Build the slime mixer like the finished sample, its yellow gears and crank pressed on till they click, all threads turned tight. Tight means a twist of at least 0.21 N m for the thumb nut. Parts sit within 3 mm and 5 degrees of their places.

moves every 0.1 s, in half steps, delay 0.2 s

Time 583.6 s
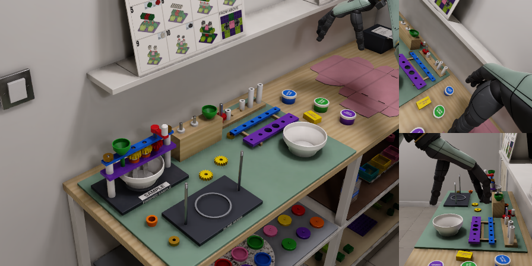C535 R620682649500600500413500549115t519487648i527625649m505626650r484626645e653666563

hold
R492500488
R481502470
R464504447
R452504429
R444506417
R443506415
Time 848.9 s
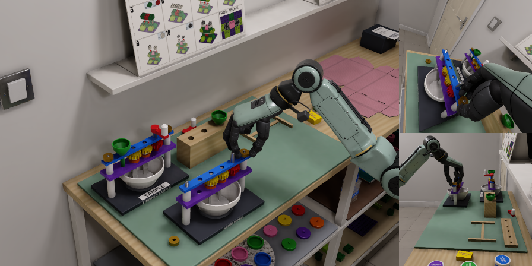C535 R535709533493600501400493504021t520534649i531572651m508577651r487549580e631704503

R502500499499504498500t503535488i496486494m499483493
R500500500500530500500t502527492i498489496m500487495r500500496
R498500501500560500500t502523493i498489496m500487495r500500497
R501500502500574500500t504526491i498489496m499486494r500500497
R499500503500574500500t507528490i497488495m499484493r500500497
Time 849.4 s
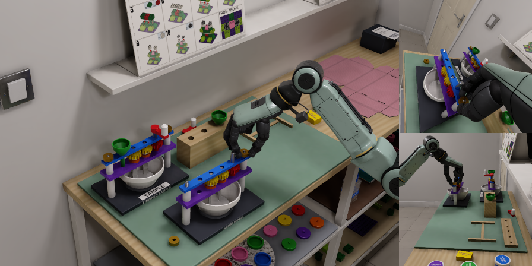C535 R535709532493600501402493519016t518537649i531570650m508575650r487549575e633704501

R499500503502574499500t510529490i497488495m499483492r500501497
R500500504502576499500t514531488i497488495m499481491r500501497
R502498506500582500500t517531489m498480491r500501497
R502498506500586500500t518531489r500501497
R503498505502564499500t519531489
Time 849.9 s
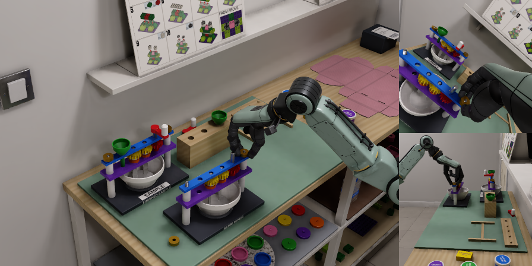C535 R534710532495600505438493578014t510539647i532568649m509576651r487550570e627704497

Ri497492497m499478490r500502499
hold
R514498507499504498500t503527489m498475489
Rt500528489i498492497m498480492
hold
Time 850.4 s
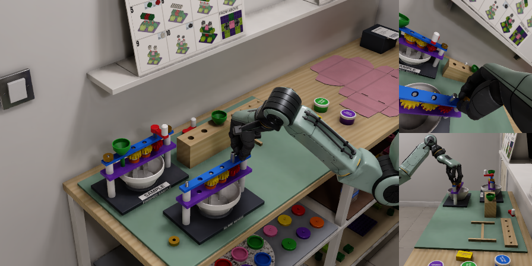C535 R533709532497600507468493594009t524542648i530563648m509577651r487552568e620702496

R503498501500500500500
hold
hold
Rt501528488i499498499m499479491
hold
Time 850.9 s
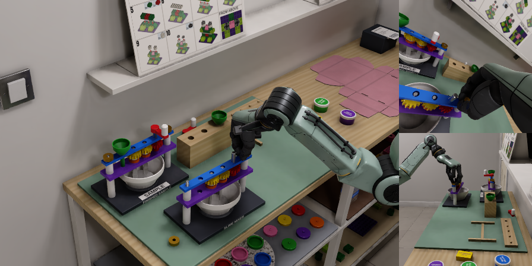C535 R533709532497600507468493594006t522543648i529559646m508578652r487552568e620702496

R500500500500500500500
hold
hold
hold
Rt501518493i500498499m499485494
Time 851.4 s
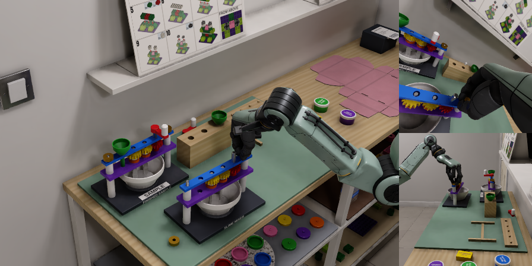C535 R533709532497600507468493594006t522543648i529559646m508578652r487552568e620702496

Rt500504499i500499500m500496499
Rt500499500i500501500m500501500
hold
Rt500499500i500502500m500501500
Ri500502500
Rt500496500i500505501m500503500
Rt499491500i501515502m500506498r500498504
Rt498489500i501523503m500507498r500499506
Ri501524502m500503498r500499506
Ri501510501m500499499r500499506
